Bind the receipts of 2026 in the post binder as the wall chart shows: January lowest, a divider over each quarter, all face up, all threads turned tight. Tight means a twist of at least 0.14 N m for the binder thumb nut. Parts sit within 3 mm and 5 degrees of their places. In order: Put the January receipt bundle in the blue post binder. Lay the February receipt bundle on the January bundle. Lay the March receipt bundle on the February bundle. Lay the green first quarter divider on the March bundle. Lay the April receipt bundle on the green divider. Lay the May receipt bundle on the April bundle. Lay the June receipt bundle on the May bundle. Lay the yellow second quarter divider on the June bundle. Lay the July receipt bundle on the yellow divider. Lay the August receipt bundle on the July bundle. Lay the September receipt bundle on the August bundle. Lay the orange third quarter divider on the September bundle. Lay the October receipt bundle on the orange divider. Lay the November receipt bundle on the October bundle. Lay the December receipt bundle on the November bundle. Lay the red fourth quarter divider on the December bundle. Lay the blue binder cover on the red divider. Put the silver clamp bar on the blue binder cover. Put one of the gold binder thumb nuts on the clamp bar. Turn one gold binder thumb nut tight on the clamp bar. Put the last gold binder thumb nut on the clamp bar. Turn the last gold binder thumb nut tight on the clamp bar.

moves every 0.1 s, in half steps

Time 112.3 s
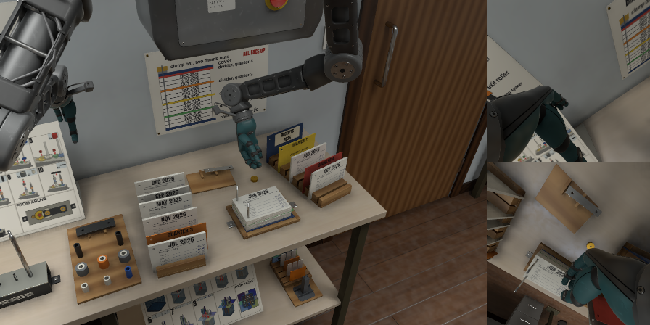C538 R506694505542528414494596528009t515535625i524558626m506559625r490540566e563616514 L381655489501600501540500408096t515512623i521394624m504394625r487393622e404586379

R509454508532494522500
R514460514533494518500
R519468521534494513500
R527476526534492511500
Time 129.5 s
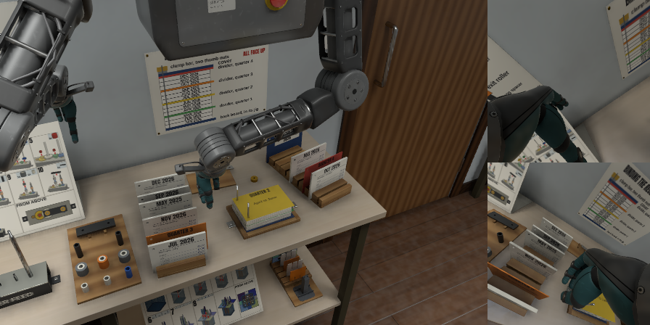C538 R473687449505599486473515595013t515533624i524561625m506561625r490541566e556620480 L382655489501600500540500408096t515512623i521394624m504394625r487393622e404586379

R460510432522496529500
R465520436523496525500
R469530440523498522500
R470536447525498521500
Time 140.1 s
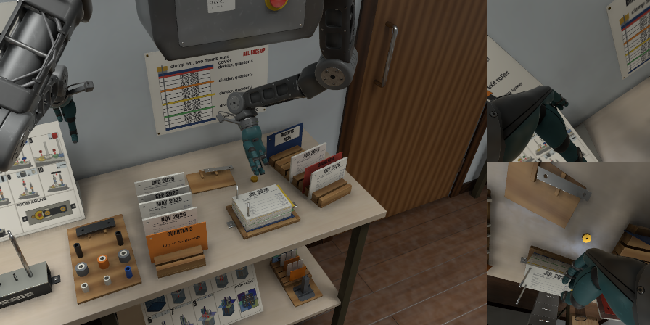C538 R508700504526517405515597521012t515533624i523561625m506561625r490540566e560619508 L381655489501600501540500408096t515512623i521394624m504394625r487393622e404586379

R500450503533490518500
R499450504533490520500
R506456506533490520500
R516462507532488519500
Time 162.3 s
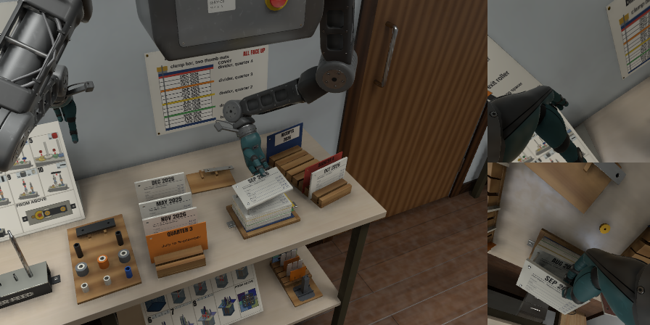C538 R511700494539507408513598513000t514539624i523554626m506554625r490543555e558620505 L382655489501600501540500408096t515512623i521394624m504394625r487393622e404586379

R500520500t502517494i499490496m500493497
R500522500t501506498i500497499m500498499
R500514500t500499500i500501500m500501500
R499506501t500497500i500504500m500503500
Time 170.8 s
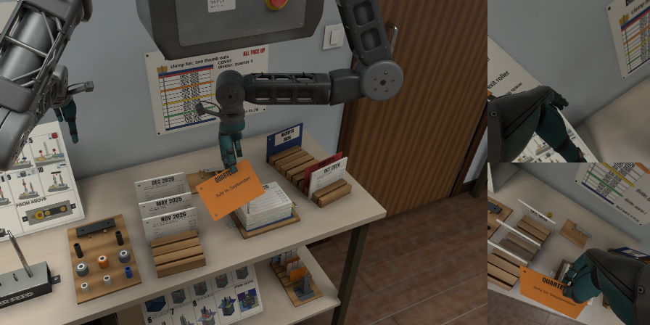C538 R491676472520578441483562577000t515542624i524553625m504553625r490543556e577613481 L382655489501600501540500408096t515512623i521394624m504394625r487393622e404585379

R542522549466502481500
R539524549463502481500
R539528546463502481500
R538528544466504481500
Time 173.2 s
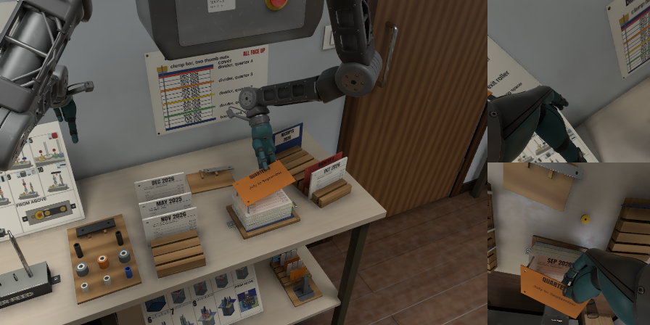C538 R513694495514516402520596518000t515542624i524553625m504553625r490543556e570617496 L381655489501600501540500408096t515512623i521394624m504394625r487393622e404585379

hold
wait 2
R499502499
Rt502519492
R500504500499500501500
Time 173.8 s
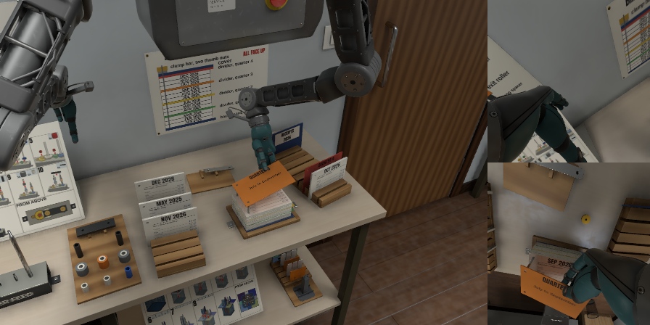C538 R513694495514516402520596518000t514542624i524553625m504553625r490543556e569617496 L382655489501600501540500408096t515512623i521394624m504394625r487393622e404586379

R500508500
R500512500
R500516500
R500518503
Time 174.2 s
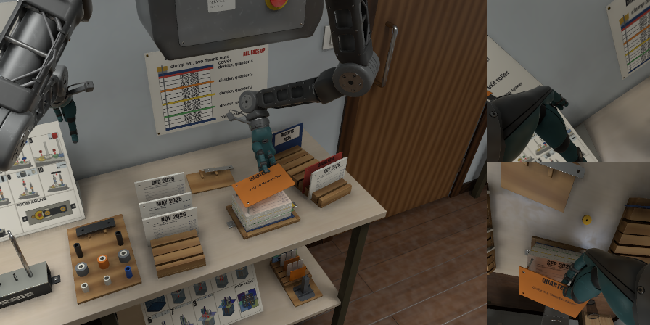C538 R513697495514515402520596518000t514542624i523553625m504553625r490543556e568618496 L382655489501600501540500408096t515512623i521394624m504394625r487393622e404586379

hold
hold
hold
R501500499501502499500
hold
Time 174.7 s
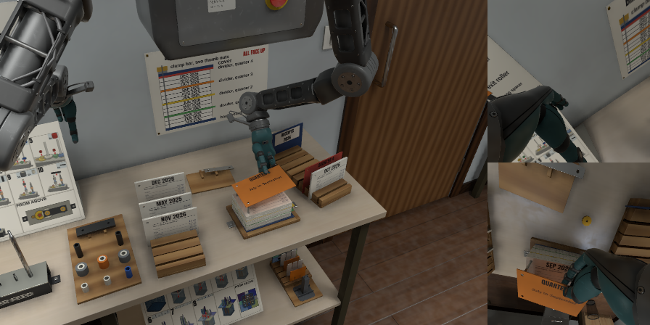C538 R513698495514515402520596518000t513542624i523552624m504553625r490543556e568618497 L382655489501600501540500408096t515512623i521394624m504394625r487393622e404586379

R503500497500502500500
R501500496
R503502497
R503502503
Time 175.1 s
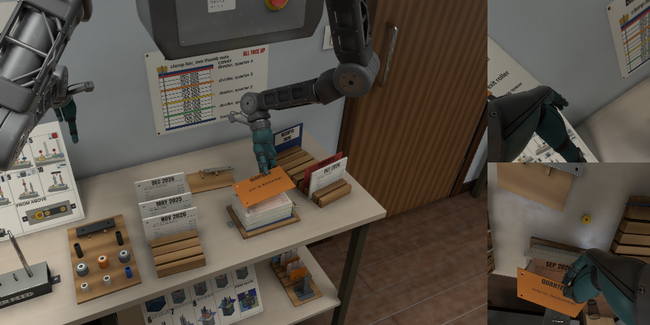C538 R514698494513515402520596518000t514542624i523552625m504553625r490543556e568618496 L382655489501600501540500408096t515512623i521394624m504394625r487393622e404586379

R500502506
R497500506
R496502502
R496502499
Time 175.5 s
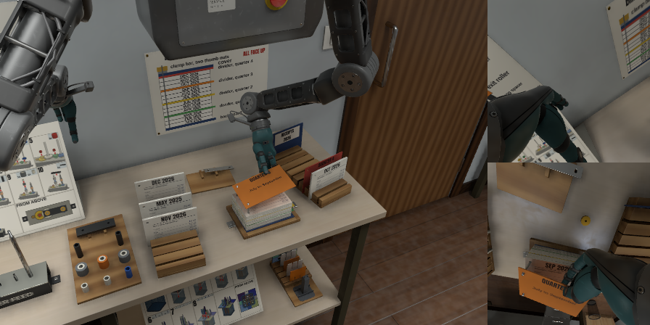C538 R513698495513515402520596518000t514542624i523553625m504553625r490543556e568618497 L382655489501600501540500408096t515512623i521394624m504394625r487393622e404586379

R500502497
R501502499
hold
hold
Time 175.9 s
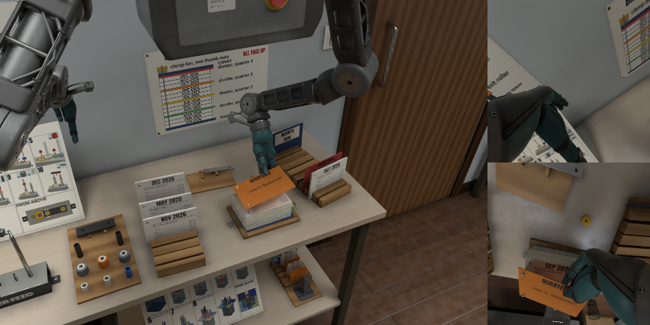C538 R513699495513515402520596518000t514542624i523553625m504553625r490543556e567618496 L382655489501600501540500408096t515512623i521394624m504394625r487393622e404586379

R500500500
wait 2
R500510500i497489495m501487493
R501518499t502515494i498491496m501489494
R500518500t501505498i499497499m500497498
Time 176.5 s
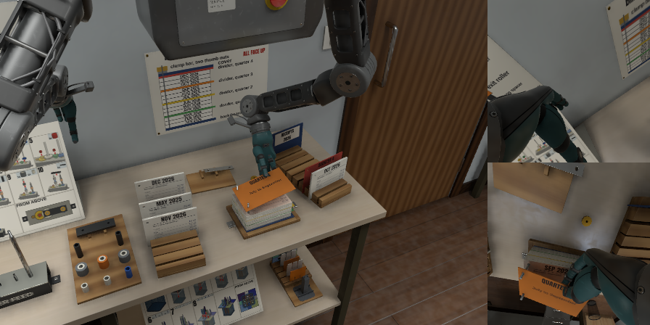C538 R514701495513515402520596518000t514541624i523553625m506553625r490543556e566618497 L382655489501600501540500408096t515512623i521394624m504394625r487393622e404586379

R500510500t500499500i501501500m498501500
Rt500497500i500504500m499503500
R499500501t500495500i500505500m499505500
R496500507t501494500i500506500m500506500r500498504
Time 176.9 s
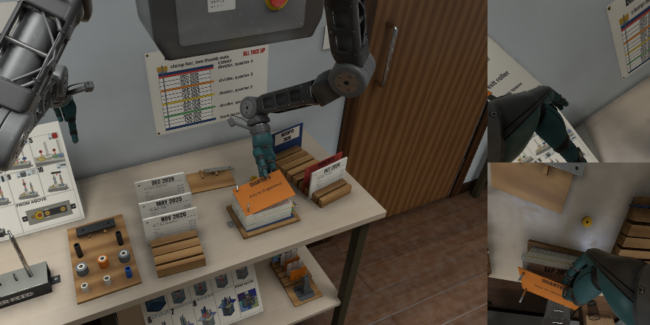C538 R513702495513515402520596518005t514537624i523557625m504558625r490543556e566618497 L382655489501600501540500408096t515512623i521394624m504394625r487393622e404586379

R493500516m501504500r500499505
R489498523r500499505
R487494529i500501501m502500500r500499506
R485482533
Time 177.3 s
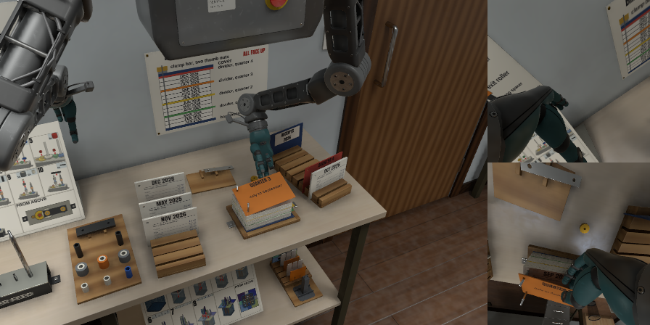C538 R511701500513515402520596518012t515534624i524561625m506561626r490541563e563619499 L382655489501600501540500408096t515512623i521394624m504394625r487393622e404586379

R487474534r500499504e498500523
R492480523
hold
hold
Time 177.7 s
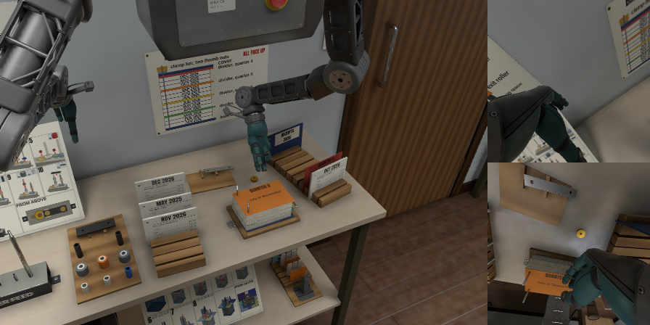C538 R510698504513515402520596518012t515533624i524560626m506561626r490540566e563619502 L382655489501600501540500408096t515512623i521394624m504394625r487393622e404586379

hold
hold
R497484500513496507500t500499501
R496470502526490514500
R499462501534486516500
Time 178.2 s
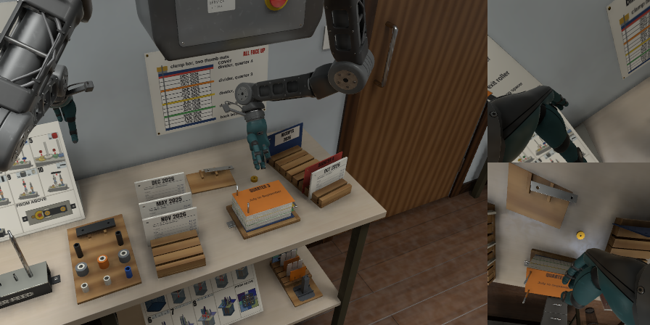C538 R509696504514521403517596524013t515533624i524560626m506561626r490540566e568618501 L381655489501600501540500408096t515512623i521394624m504394625r487393622e404586379

R500464503534486516500
R504466501531486516500
R513470501531486516500
R524474501533488518500
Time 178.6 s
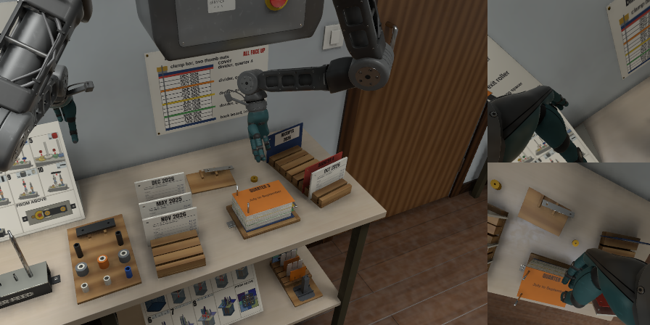C538 R510690505520545413503588547013t514532625i524560626m506561626r490540566e579613498 L381655489501600501540500408096t515512623i521394624m504394625r487393622e404586379

R535480501533488518500
R550486500533486518500
R558490503533486518500
R568492501531488516500
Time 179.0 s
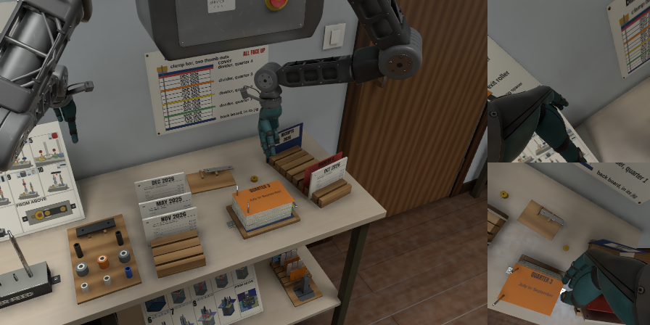C538 R518687506521567429487574566013t514532625i523560626m506561626r490540566e595603495 L381655489501600501540500408096t515512623i521394624m504394625r487393622e404586379

R572494500531488516500
R574496498533486518500
R574496501533486518500
R574498501534488516500
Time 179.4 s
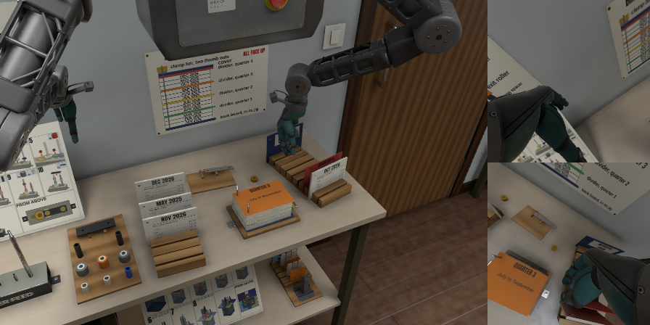C538 R534686507517585451470552580013t514533625i523560626m506561626r490540566e610585494 L382655489501600501540500408096t515512623i521394624m504394625r487393622e404586379

R572498503534488516500
R574498501536488515500e538420501
R575500502534488513500e530428509
R575500502534488513500e521438509
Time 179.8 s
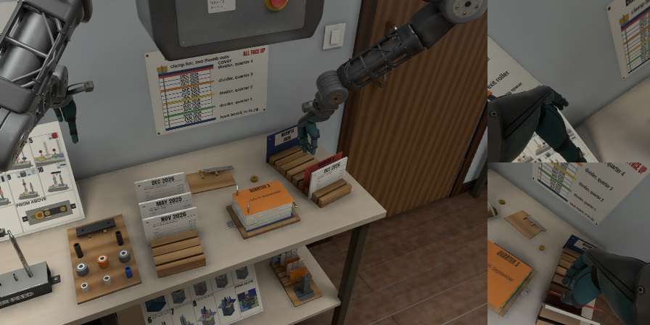C538 R549686509511596475459527587013t514533625i523560626m506561626r490540566e619569495 L382655489501600501540500408096t515512623i521394624m504394625r487393622e404586379

R572502503536488515500e515450493
R568510501534488516500e509470481
R564520500533486515500e502492480
R558532503533486515500e495516487
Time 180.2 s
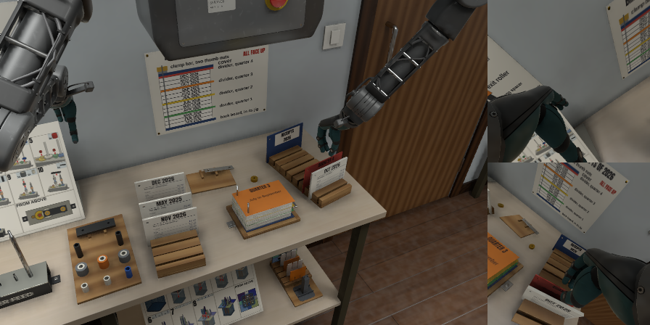C538 R563688510502600498449502586013t514533625i523560626m506561626r490540566e621562493 L382655489501600501540500408096t515512623i521394624m504394625r487393622e404586379

R551540502533486515500e490534493
R530532501523490511500e490532499
hold
R500500503501500501500
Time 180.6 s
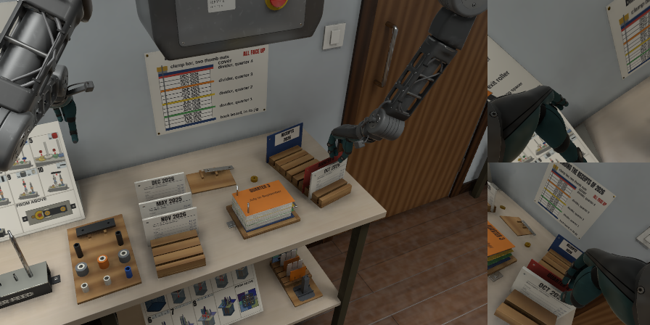C538 R569694511494599514444485581013t514533625i523560626m506561626r490540566e619567492 L381655489501600501540500408096t515512623i521394624m504394625r487393622e404585379

hold
R500500500
R499504501
R497512500
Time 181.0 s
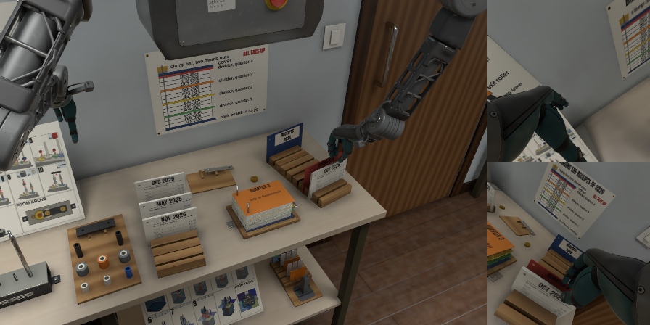C538 R569694511494599514444485581013t514533625i523560626m506561626r490540566e619567492 L382655489501600501540500408096t515512623i521394624m504394625r487393622e404586379

R497520500e493520502
R497528500e492524503
R499530501
R500524497
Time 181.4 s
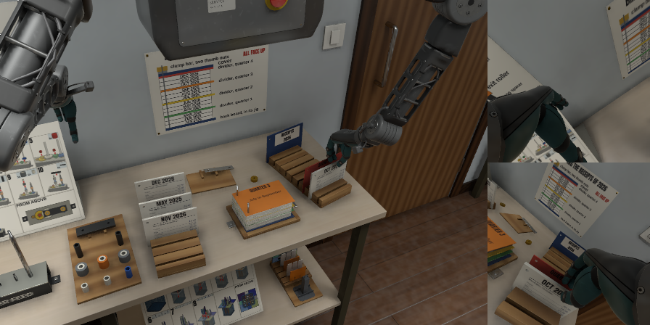C538 R569699511494599514444485581013t514533625i523560626m506561626r490540566e617571492 L382655489501600501540500408096t515512623i521394624m504394625r487393622e404586379

R500516497
R501510499
R501506501
hold
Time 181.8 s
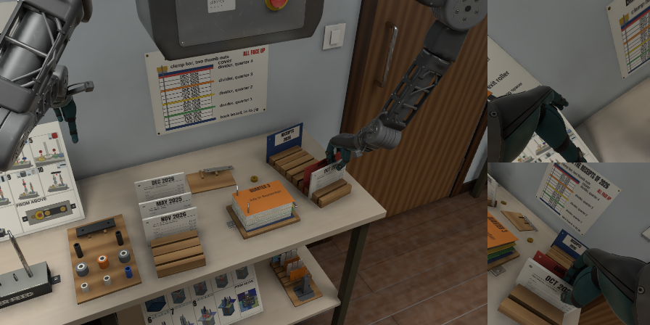C538 R569702511494599514444485581013t514533625i523560626m506561626r490540566e617573491 L382655489501600501540500408096t515512623i521394624m504394625r487393622e404586379

hold
Rt501506500i500494500m500495500
Rm500494500
Rt500506500i500494500m500494500
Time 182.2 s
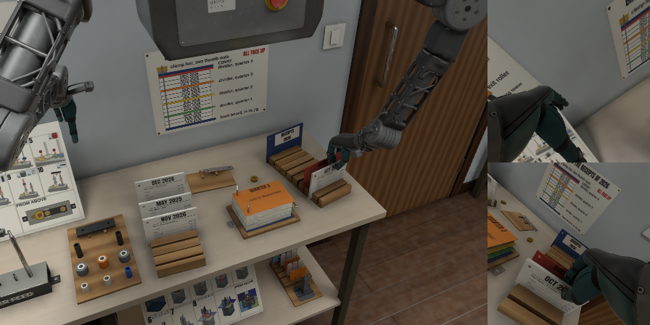C538 R569702511494599514444485581006t515536625i524557626m507557626r490540566e617573491 L382655489501600501540500408096t515512623i521394624m504394625r487393622e404586379

Rt500506500i500494500m500494500
Rt500505498i500497499m500498499
Rt501514494i498493496m499494496r500500498
Rt503522490i497489494m499491494r500500497
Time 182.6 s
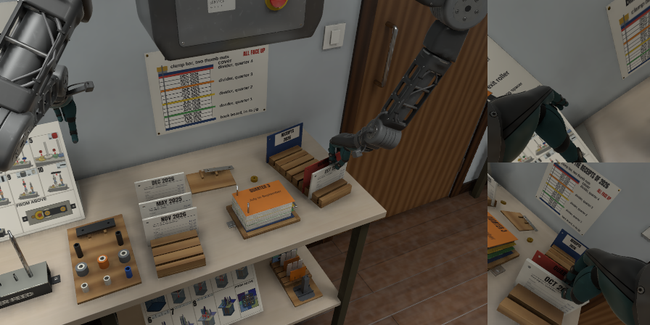C538 R569702511494599514444485581002t515537625i524554627m507555626r490540566e617573491 L382655489501600501540500408096t515512623i521394624m504394625r487393622e404586379

Rt503524490i497489494m499490494
R500500500i497488495m499489495r500500497
Rr500500497
hold
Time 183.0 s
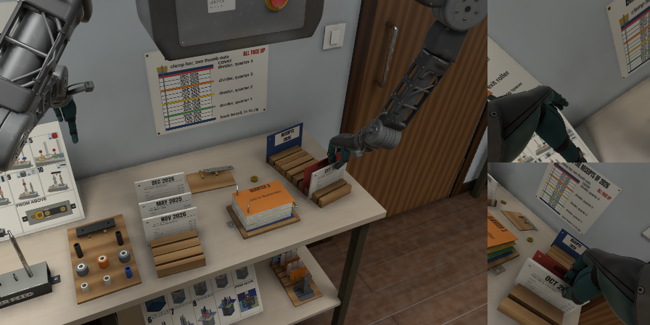C538 R569702511494599514444485581000t515539624i523554626m506554625r490540561e617574490 L381655489501600501540500408096t515512623i521394624m504394625r487393622e404586379

Rr500500497
hold
hold
R500480500r500501498e506484520
R500456500e514466544
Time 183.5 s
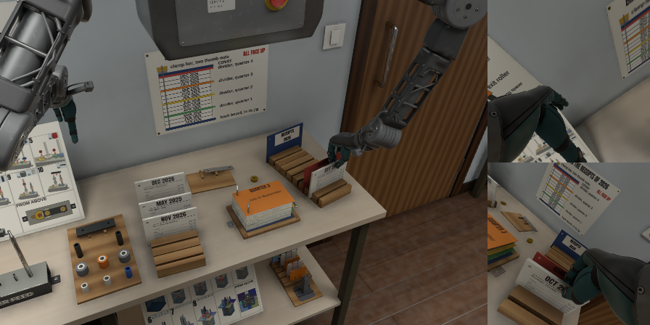C538 R569699511494599514444485581000t515539624i523554626m506554625r490541558e617573492 L381655489501600500540500408096t515512623i521394624m504394625r487393622e404586379

R501424501e519440576
R501404501r500501499e514428599
R501390501e504418609
R500392500499502499500e494422602
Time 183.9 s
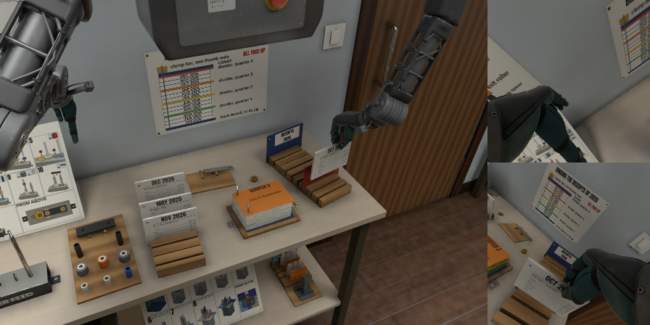C538 R569680511494599514444485581000t515539624i523554626m506554625r490542557e619559510 L382655489501600501540500408096t515512623i521394624m504394625r487393622e404586379

R486420498490504493500r500501499
R469454495481504488500
R452482490473504485500
R445496489469504484500
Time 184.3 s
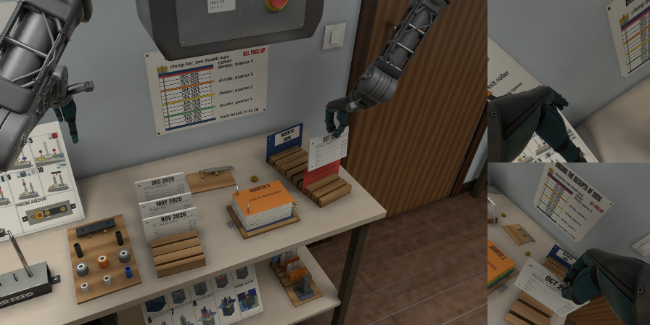C538 R562672509503600500446502584000t515539624i523554626m506554625r490543556e618550521 L382655489501600501540500408096t515512623i521394624m504394625r487393622e404586379

R442502489467506482500
R442504489466506481500
R442504486466506481500
R442504489466506481500
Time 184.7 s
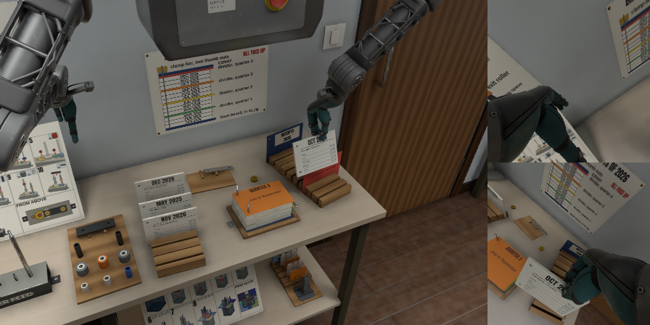C538 R551672506516596476452529583000t515539624i523554626m506554625r490543556e618554519 L382655489501600501540500408096t515512623i521394624m504394625r487393622e404586379

R443506487467506480500
R445508489467506480500
R447512488466504481500
R449514490466504481500
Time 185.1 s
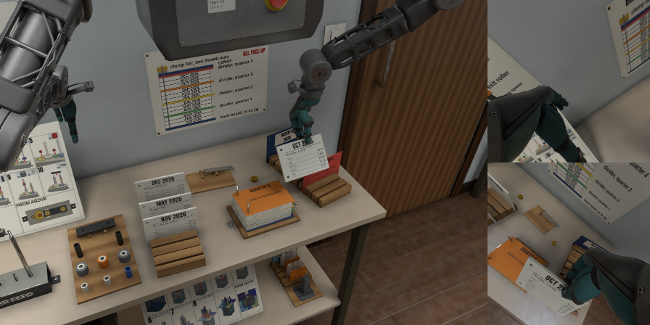C538 R541674503527584454461553575000t515539624i523555626m506554625r490543556e616568513 L382655489501600500540500408096t515512623i521394624m504394625r487393622e404586379

R449516490466506481500
R450518488467506480500
R452520490467506480500
R453524491466504478500
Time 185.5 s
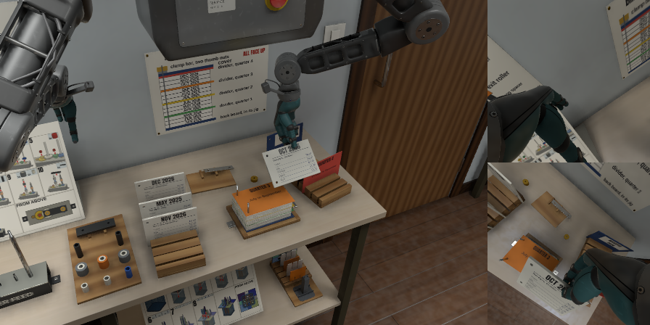C538 R531677499535567434473574561000t515539624i523555626m506554625r490543556e607588509 L382655489501600500540500408096t515512623i521394624m504394625r487393622e404586379

R455526493466506478500
R456528494468506478500
R460530492468506478500
R460532492468504478500
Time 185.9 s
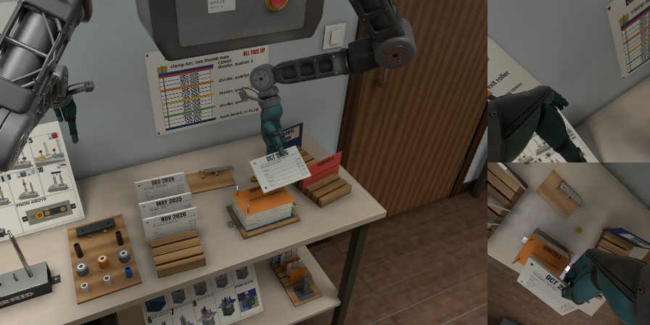C538 R524681497540546421486588545000t515539624i523555626m506554625r490543556e592603508 L382655489501600500540500408096t515512623i521394624m504394625r487393622e404586379

R459532494467504480500
R459534494468506481500
R463536492470506479500
R466538492471506481500
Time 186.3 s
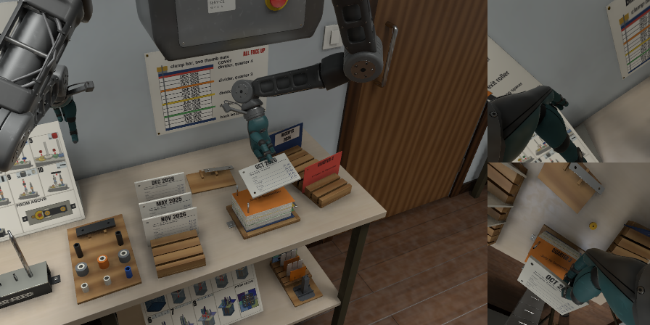C538 R516687495542521412501597524000t515539624i523555626m506554625r490543556e574614509 L382655489501600500540500408096t515512623i521394624m504394625r487393622e404586379

R470544494476504482500
R477548495481504488500
R487534496490502493500
R496514499t501522491i498487494m499491495
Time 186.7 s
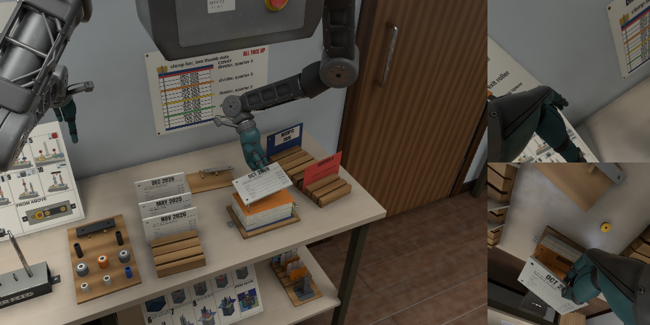C538 R511695494541503409511599509000t515539624i523555626m506554625r490543556e560618510 L381655489501600500540500408096t515512623i521394624m504394625r487393622e404586379

hold
hold
hold
R499502501499496501500
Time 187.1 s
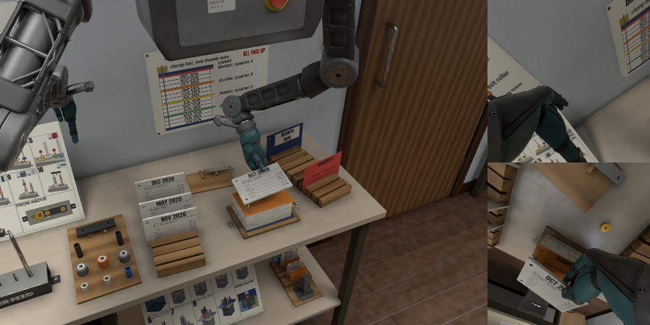C538 R511695494541504409511599509000t515538624i524554625m505554625r490543556e560618510 L382655489501600501540500408096t515512623i521394624m504394625r487393622e404586379

R499506501497492503500
hold
R500506500
R500508500
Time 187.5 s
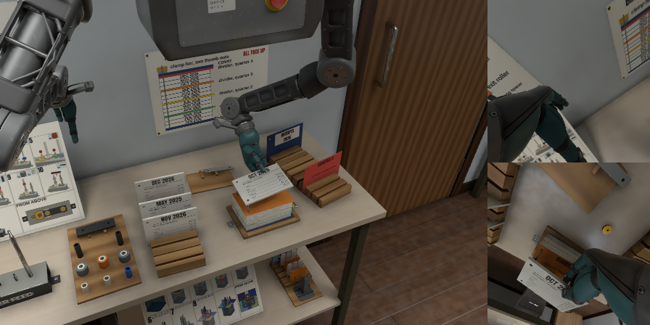C538 R511696494544503410510599508000t515538624i524554625m505554625r490543556e558619510 L382655489501600501540500408096t515512623i521394624m504394625r487393622e404586379

R499512501
R499516501
R499516501
R499512501
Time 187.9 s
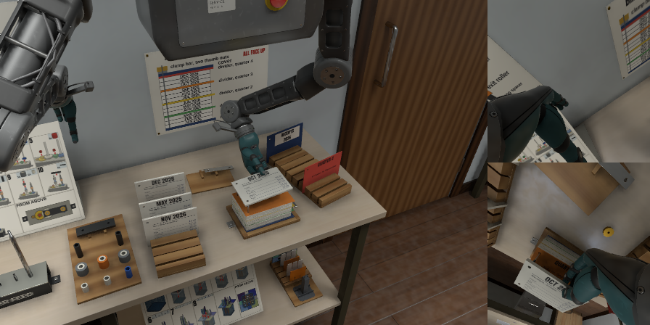C538 R510699494544503410509599508000t514539624i524554625m505554625r490543556e556619510 L382655489501600501540500408096t515512623i521394624m504394625r487393622e404586379

hold
hold
hold
R503500500
hold
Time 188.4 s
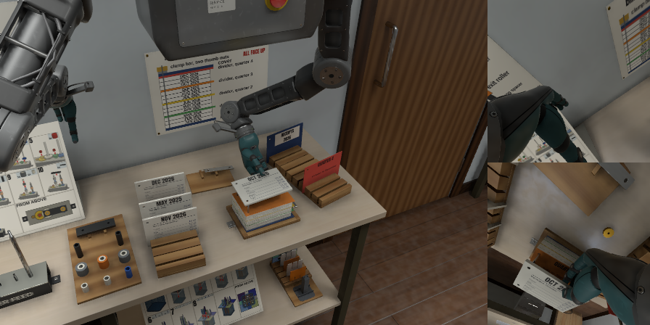C538 R510700494544503410509599508000t514539624i524553625m505555625r490543556e556619510 L381655489501600501540500408096t515512623i521394624m504394625r487393622e404586379

R503500497
hold
R503500500
R503500503t504522491
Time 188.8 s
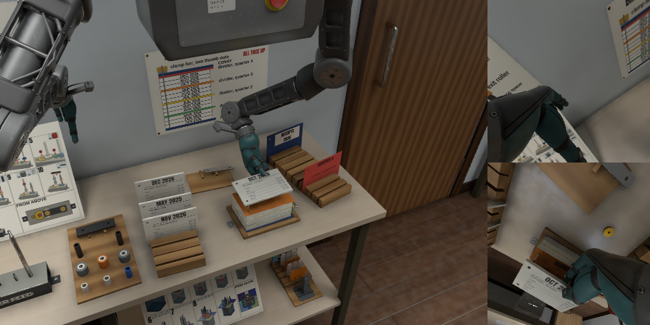C538 R511700494544503410509599508000t514539624i524553625m505555625r490543556e556619510 L382655489501600501540500408096t515512623i521394624m504394625r487393622e404586379

R500500506
R497502506
R496502502
R497502497
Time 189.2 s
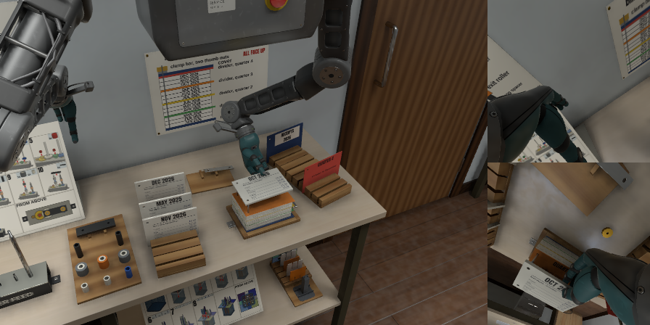C538 R511700495544503410509599508000t514539624i524553625m505555625r490543556e555619511 L381655489501600501540500408096t515512623i521394624m504394625r487393622e404586379

hold
R501502499
hold
hold
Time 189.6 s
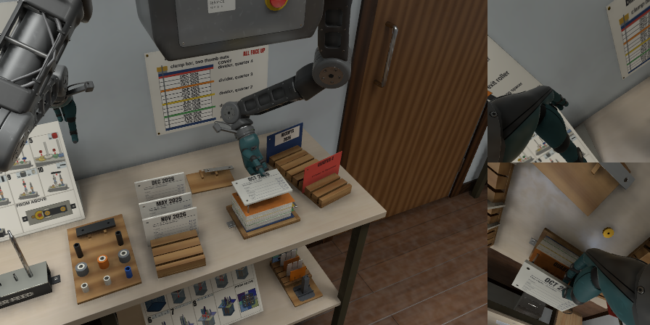C538 R511700495544503410509599508000t514539624i524553625m505555625r490543556e555619510 L382655489501600501540500408096t515512623i521394624m504394625r487393622e404586379

hold
R501500499500496500500
R500500497500494500500
R498500496
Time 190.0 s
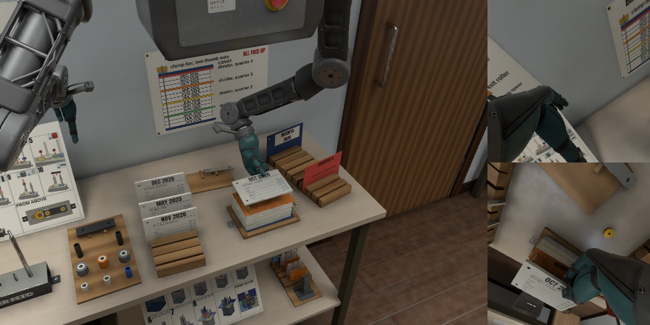C538 R511700494546503411509599509000t514539624i524553625m505555625r490543556e555619511 L382655489501600501540500408096t515512623i521394624m504394625r487393622e404586379

R500500494
R503500497
R506502503
R500502508
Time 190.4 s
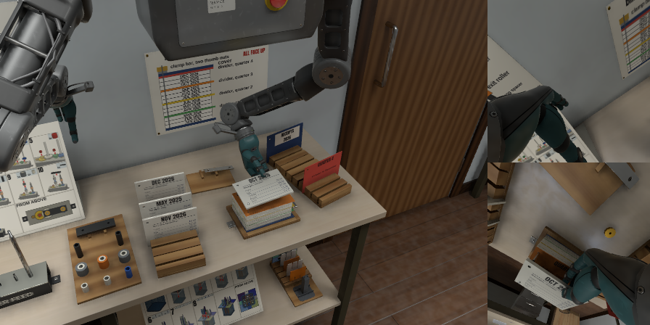C538 R511701494546504411509599509001t515538624i524553625m505554625r490543556e555619510 L381655489501600501540500408096t515512623i521394624m504394625r487393622e404586379

R497502509
R496500504
R497500500
R500502500
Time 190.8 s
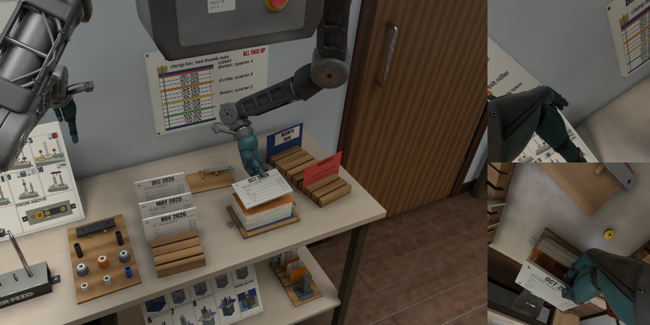C538 R510701494546503411509599509001t515538624i524554625m505554625r490543556e554619511 L382655489501600501540500408096t515512623i521394624m504394625r487393622e404586379

R503502500
R503502500
hold
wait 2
Rt502512496i498494498m500495498
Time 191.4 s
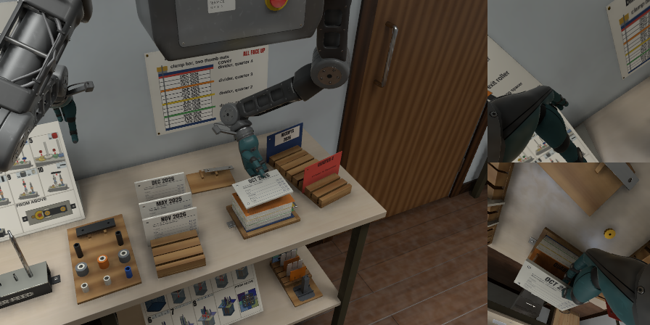C538 R511701494546503411509599509000t514538624i524553625m505555625r490543556e554619511 L381655489501600501540500408096t515512623i521394624m504394625r487393622e404586379

Rt501500500i500499500m500499500
R500502500t500498500i500502500m500502500
Rt500496500i500504500m500504500
Rt500497500i500505500m500505500
